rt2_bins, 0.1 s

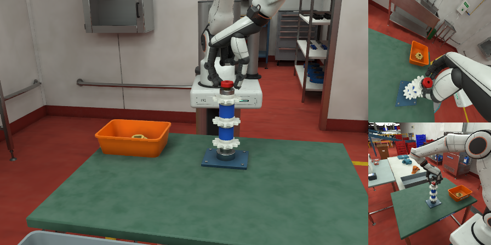R 559 42 259, 0 1 -100, -49 -87 -1, 44, tips 21 33 177, 34 99 178, 9 99 178, -14 57 94, -30 56 84. Base. Camera 1603 39 517, -93 -11 -35, -11 99 -2

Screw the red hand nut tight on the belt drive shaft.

0 128 128 128 128 128 171 171 128 128 128 128 128 128 128 128 128 128 128 128 128 128 128 128 128 128
